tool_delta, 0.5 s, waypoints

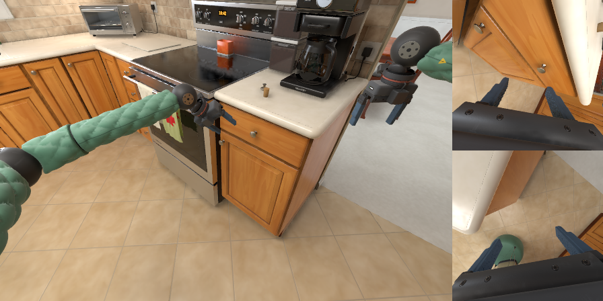R 458 326 524, 0 100 0, 100 0 5, 110. L -3 441 666, 67 71 19, 74 -64 -21, 76. Camera 550, 0 65 76, 100 0 0

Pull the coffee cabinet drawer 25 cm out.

R500500500500500500500 L503521573456515511494
